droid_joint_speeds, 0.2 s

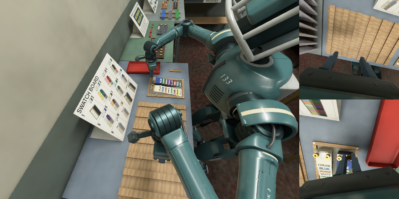R joints 82 58 -87 108 -95 88 -151, 440 -266 871, 1 0 -100, 35 -94 1, 15. L joints 95 72 -69 126 -72 110 57, 329 290 1031, -1 0 -100, -1 -100 0, 66. Torso joints 340. Base. Camera 331 442 1515, 12 -60 -79, -99 -12 -5

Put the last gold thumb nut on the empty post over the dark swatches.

[0.00, 0.01, 0.00, 0.01, 0.00, 0.00, 0.00, 1.00, 0.00, 0.00, 0.00, 0.00, 0.00, 0.00, 0.00, 0.40, 0.000, 0.000, 0.000, 0.00]
